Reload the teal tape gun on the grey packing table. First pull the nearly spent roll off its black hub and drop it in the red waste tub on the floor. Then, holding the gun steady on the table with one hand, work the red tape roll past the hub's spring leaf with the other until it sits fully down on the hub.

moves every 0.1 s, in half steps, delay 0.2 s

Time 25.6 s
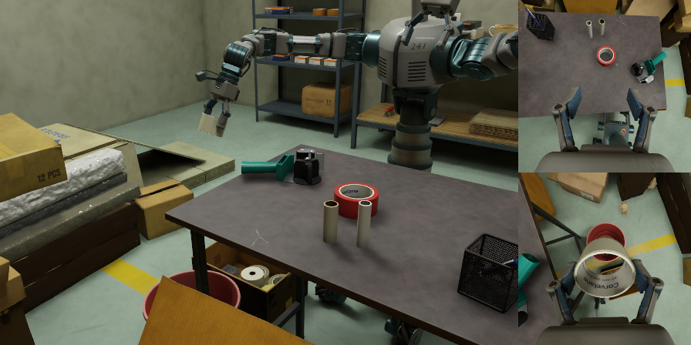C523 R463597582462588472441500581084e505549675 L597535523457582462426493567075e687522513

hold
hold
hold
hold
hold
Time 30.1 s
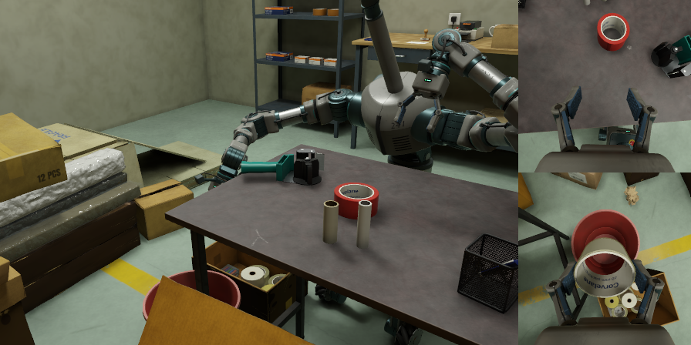C523 R453684576458586470442500581084e495631670 L597584522458582462426493567075e666583496

R481600490497500505500
R484600490
R485600492497500503500
R485600492497500503500
R488600492498500504500
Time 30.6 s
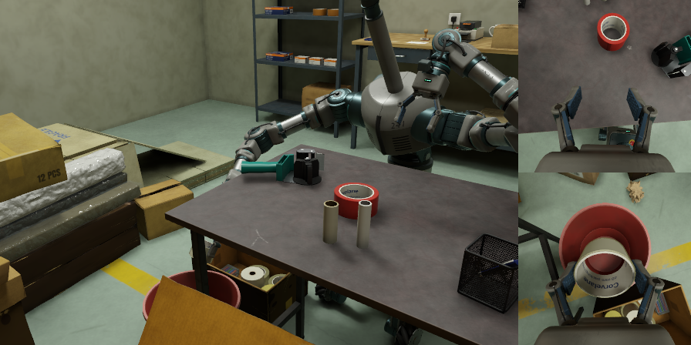C523 R447712572456584469442500581084e499643662 L597584522458582462426493567075e666583496

R490600495498500504500
R492598497498500504500
R490592495
R493580495497500503500
R497556497
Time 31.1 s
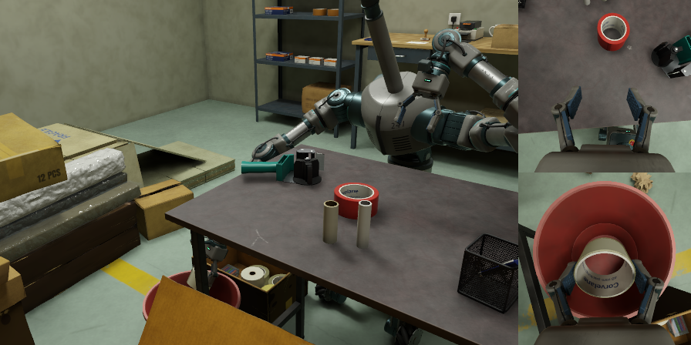C523 R444739570454583467442500581084e508655647 L597584522458582462426493567075e666583496

R500532500500500503512
R501510502
hold
hold
hold
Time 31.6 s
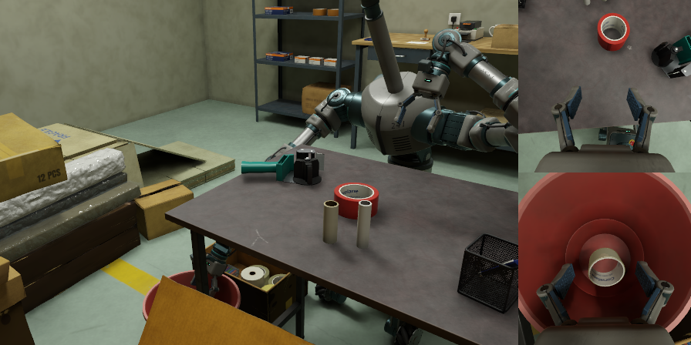C523 R443749569453582467442500581096e515659635 L597584522458582462426493567075e666583496

hold
R505492503
R507482505
R508466506
R511440507
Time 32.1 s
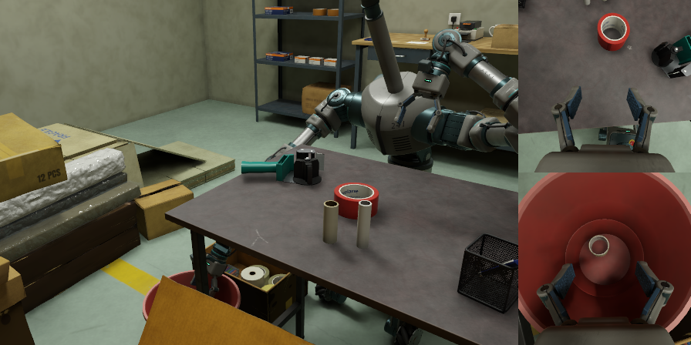C523 R443748569453582467442500581096e514658637 L597584522458582462426493567075e666583496

R512418505500500497500
R512404508
R513396510500500497500
R515392508502500496500
R515392508
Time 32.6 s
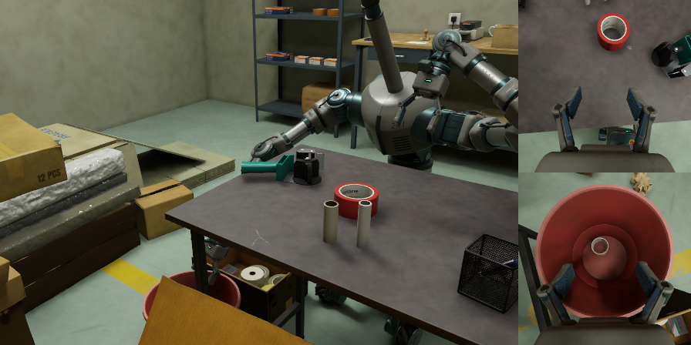C523 R445727571453582467442500582096e503649656 L597584522458582462426493567075e666583496

R515394508
R516394510502500496500
R520394512
R523394512503498495500
R523394512503498495500
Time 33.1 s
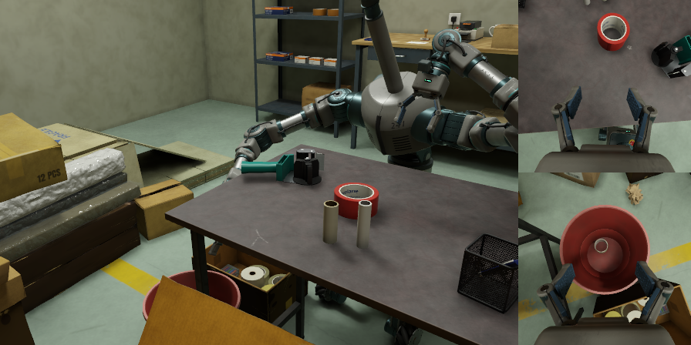C523 R450699574455584468442500581096e497637667 L597584522458582462426493567075e666583496

R525394513503500495500
R526396515503500495500
R526396515503500495500
R526396515503500495500
R527396513503500495500
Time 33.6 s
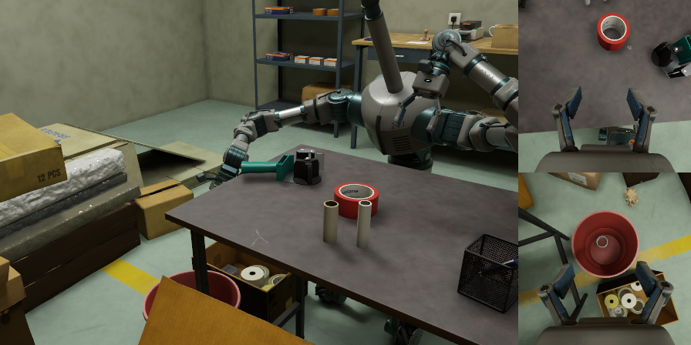C523 R457672578458586470441500581096e494625674 L597584522458582462426493567075e666583496

R527402513
R525412513502498496500
R516436510
R510458505502500496500
R507480502
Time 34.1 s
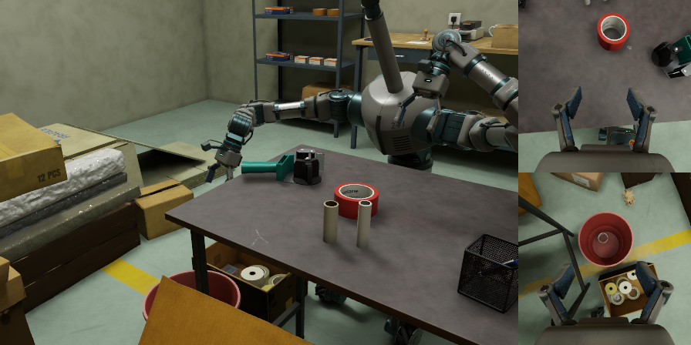C523 R463649582461588471441500581096e493616676 L597584522458582462426493567075e666583496

hold
hold
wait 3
R498496501
hold
hold
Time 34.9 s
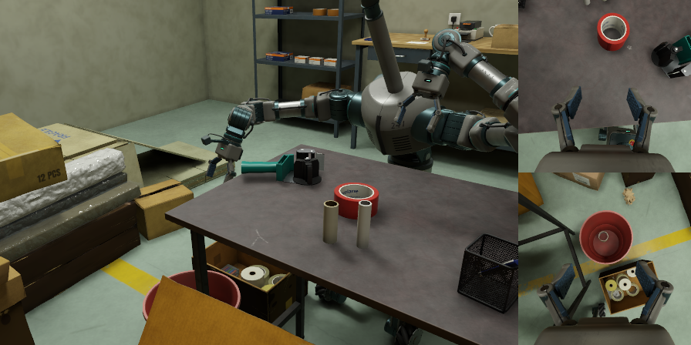C523 R463647582462588472441500581096e493615675 L597584522458582462426493567075e666583496

hold
R501492502 L503494503
R501482502498500501500e502494496 L503484503500500503500e501492502
R501468502e506484495 L504470505e504482505
R504454502498500501500e509470495 L505458506498500501500e504470507
R504448502e510462494 L504452505e501466507
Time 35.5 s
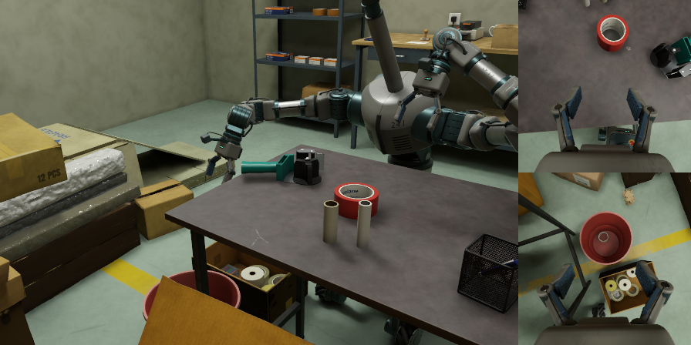C523 R463643582462588471441501581096e493613676 L598581523457582462426492567075e667581497

R501444502e511458491 L503446503e498464507
R501442502e511456491 L503444503498500501500e497462508
R501448502498500501500e510456494 L503450503e499466508
R501458502e512460495 L501458502e502470506
R501458502e512458492 L501456502e502466506
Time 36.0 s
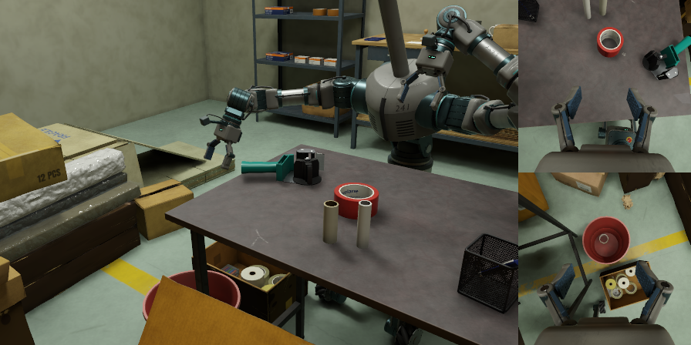C523 R463629582461587471441501581096e496601675 L598568523456581461426493567075e667569499

R503452500e512454492 L501452502e502464509
R503452500e511454491 L504454502e501464507
R501460502e512458492 L501458502e501468507
R501460502e512456492 L500458500e501466507
R501452502e512452492 L501452502e501464507
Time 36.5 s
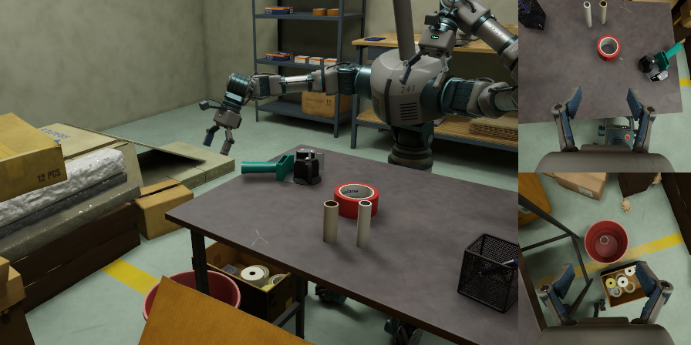C523 R463618582461587471441501581096e499589675 L598556523456581461426493567075e669559502

R501452502e511452491 L501454502500500500500e501464507
R501458502e511456491 L501458502e501466507
R501462502e511458491 L500458500e501466507
R501456502500500500500e511454491 L500454500500500500500e500466506
R501458502e509454489 L500456500e500466506
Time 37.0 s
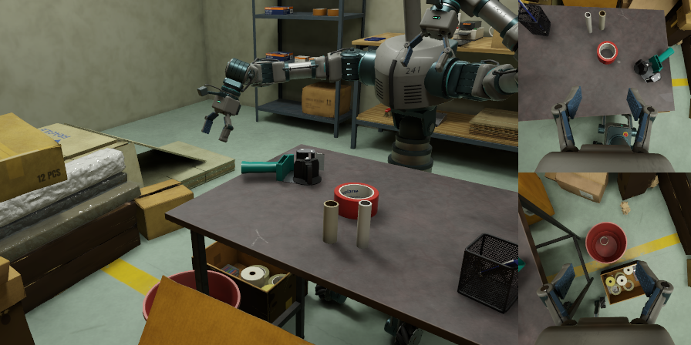C523 R463606582461587471441501581096e502576675 L598545523457581461426493567075e669549504

R503460500502500499500e509458489 L500460500e500468506
R501466502e509464489 L500466500502500499500e498472504
R501472502e509466492 L500470500e501472504
R501482502e508474493 L500480500e505480503
R503494500 L500492500
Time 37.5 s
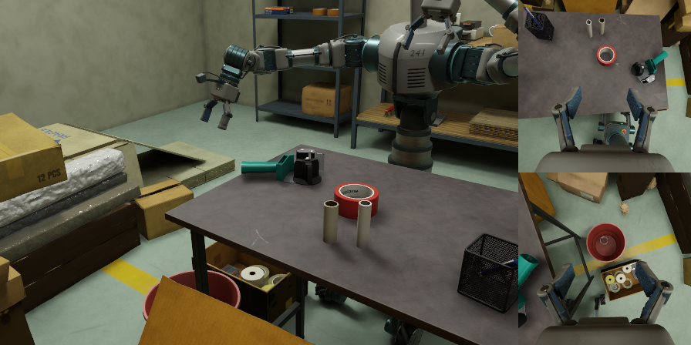C523 R463597582462588472441501581096e505564674 L598535523457582462426493567075e670540506

R501500502 L500498500500500500500
hold
R500492500500500500500
hold
B501500501
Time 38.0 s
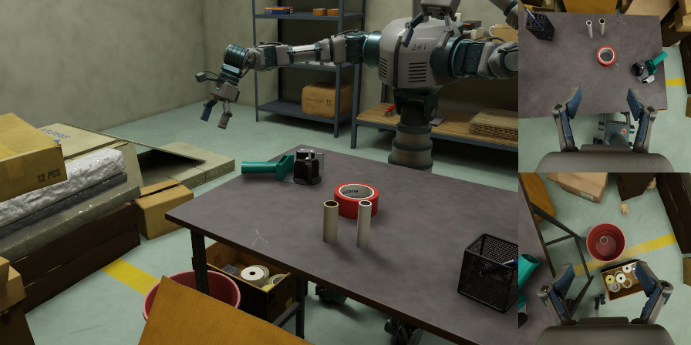C523 R463598582462588472441500581096e505563674 L597535522457582462426493567075e671539506

B507503505
B519510512
R500498497 B532517520
B542522528
B549526533
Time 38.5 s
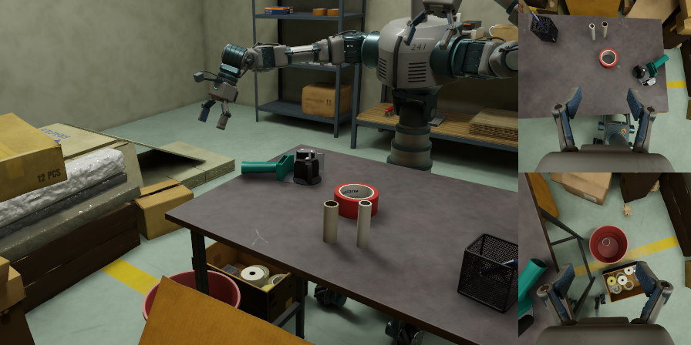C523 R461597569463588470438501579096e501563661 L598534515459582460424494565075e672539499

B552527535
B551526534
B546523530
B537518524
B525512517
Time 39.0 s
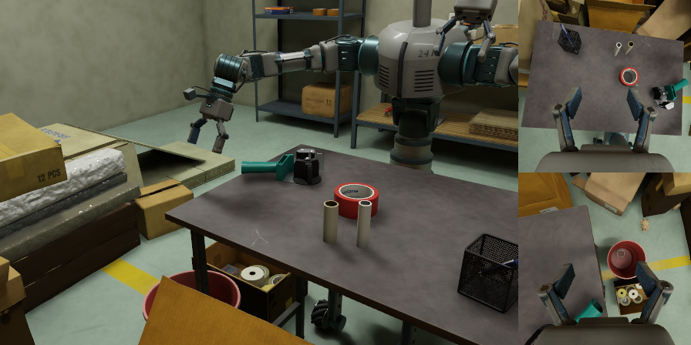C523 R463597518467588467429500571096e490563616 L605535480464582456417493555075e680539476

B511505508
B503501502
B502499500
B505500500
B507501499
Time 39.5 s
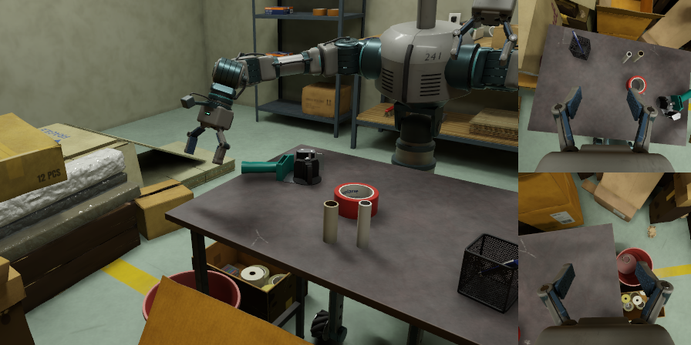C523 R464597507468588465427500569096e488563605 L607534474465582454415493552075e681538470

B509501499
B509500500
B509500500
B508500500
B506500500
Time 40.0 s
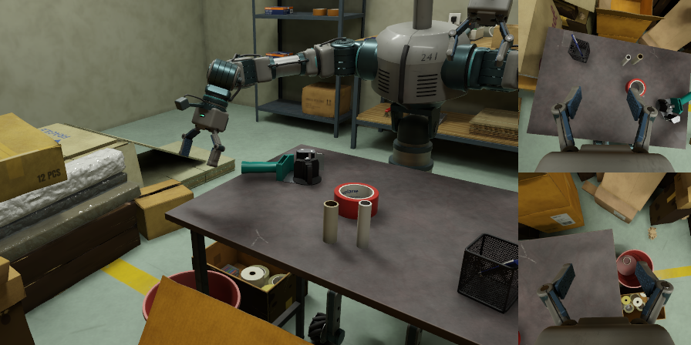C523 R461597503468588465427500568096e485563601 L604535469465582455415493552075e679538467

B504500500
hold
hold
hold
hold
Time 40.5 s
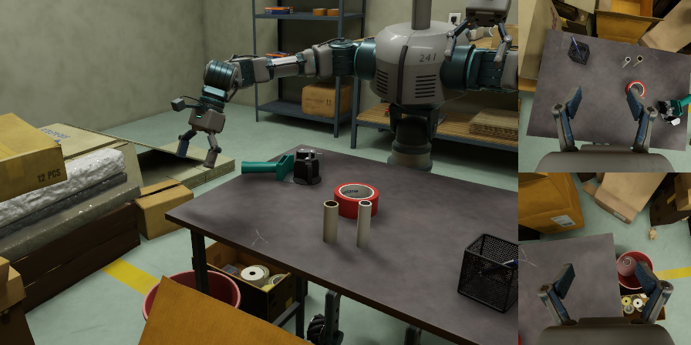C523 R460597501468588465427500568096e484563599 L603535468465582455415493552075e678538465

hold
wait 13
R507490508500502496497 L496506505503500498497
R512480516500506488487 L487518510507498496500e493496500
R521468529502514476500 L474538515511498491486e487488501
R530458540503520466492 L462552522518498487474e479484500
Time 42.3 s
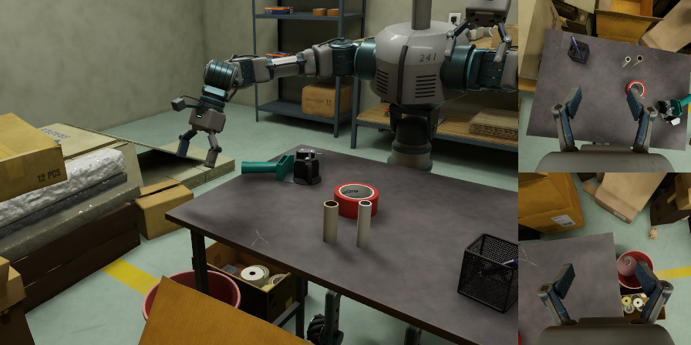C523 R460596502470589466428502569090e484563600 L602536468466583456415493552072e677538465

R535458549506524458500 L453566527523496484500e469482499
R538468554510528453500 L448574530527496482500e463478500
R538474550513528454500 L445576529525496483500e460474502
R538484550518528455500 L448578530523496484500e448492498
R538494550520530454500 L450578529522496485500
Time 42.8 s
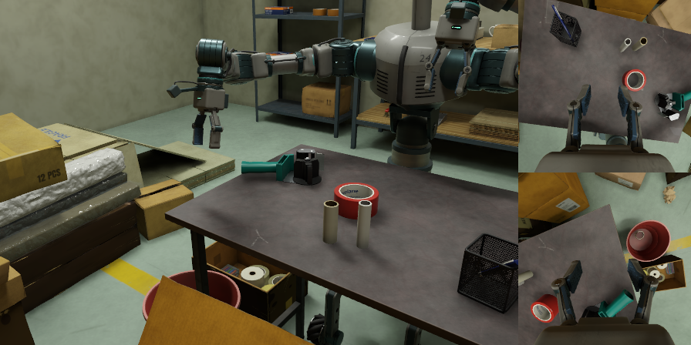C523 R469587514496597474448520583075e483560604 L590553474480594473412495548046e669532465

R537502548520530454500 L450580526523496487500
R538514550520530454500 L454584524519498489500
R541522551521528456500 L457586522516498491500
R544536556523526459500 L464588521511498491500
R546548559525524463500 L467586519508498493500e455542498
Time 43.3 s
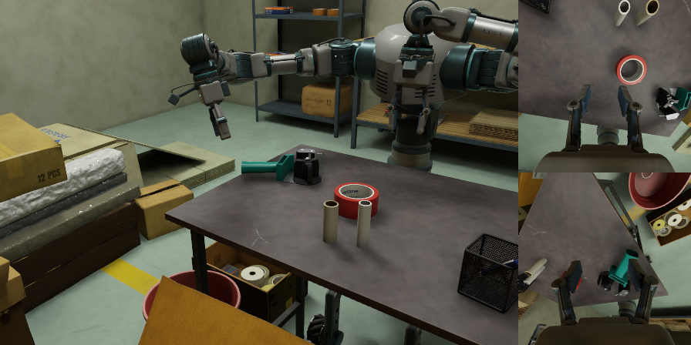C523 R478589526531594487481519596075e483563608 L576576481493599491410498544046e653539463

R543556558522520469500 L471580517507498496500e459540501
R538552550518514476500 L474570515508500498500e464536502
R529540534513510483500 L483552510506500499500
R518524520509506488500 L491530505
R510510510 L499512503500500500500
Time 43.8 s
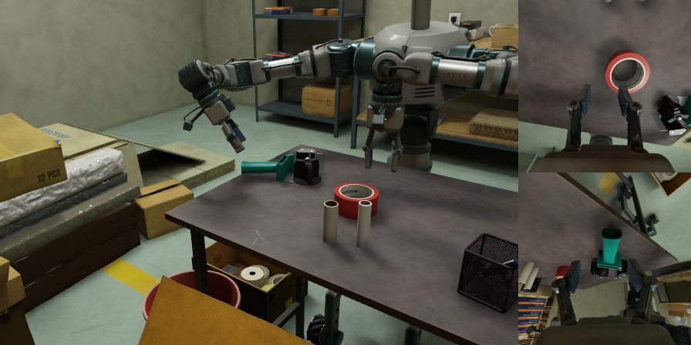C523 R488602540554584496502503600075e483570619 L567598485500600499410500543046e643549463

L503500501500500500500
hold
hold
L503498501
hold
hold
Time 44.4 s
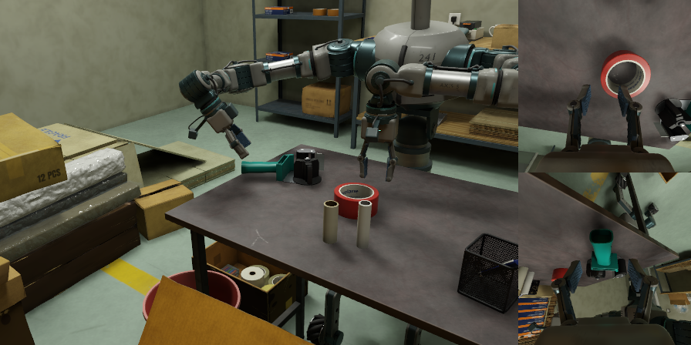C523 R489605542558582498504500600075e483571620 L566601486500600500410500543046e643550463

R504496500 L504498500
hold
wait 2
R507504500500500500497 L502510499
R513514499500500500491 L502526496500500500495
R521528497 L501540495
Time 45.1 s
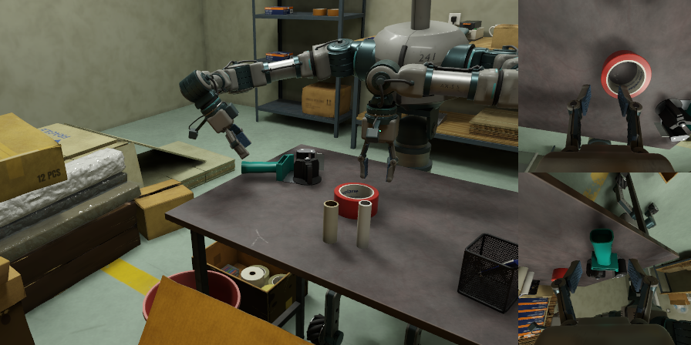C523 R490605542558582498504500600075e483571620 L566602486500600500410500543046e643550463

R526538497500500500496 L501548495500500500495
R529538497 L503550498
R527532498500500500496 L503544501499500503497
R525530499 L503534501
R525530499 L504526500500500500500
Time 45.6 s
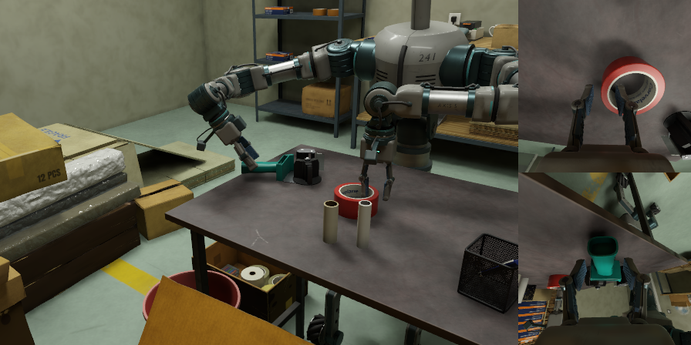C523 R496615541558582498504500600058e484575621 L566615485500600500410500543034e643557463

R521524500 L503516501
R516516500
R510506501
R505498501499500503497
R503496501499500503497
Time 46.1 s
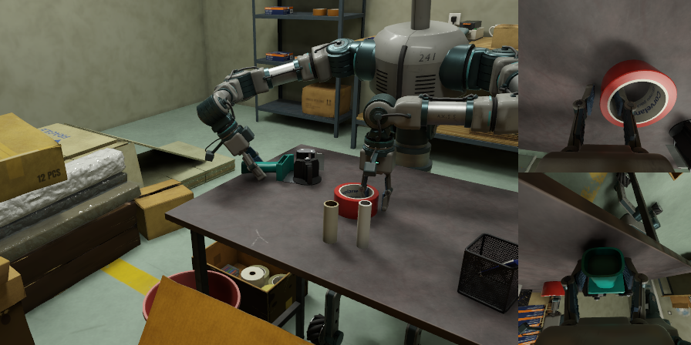C523 R500621541558581498504500600058e485578621 L566619485500600500410500543034e643560463

L503496501500500500466
hold
hold
hold
R502496499500500500460
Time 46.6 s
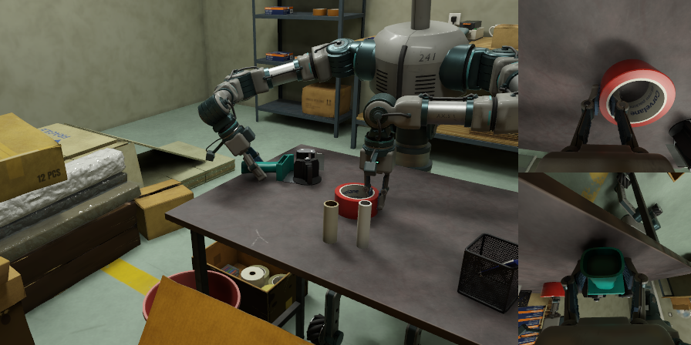C523 R500621541557582498504500600055e485578622 L566619485501600500410500543015e643560463

R502496499500500500460
R503496501500500500460
R504498502500500500490
R504498502500500500490
R503498501500500500490
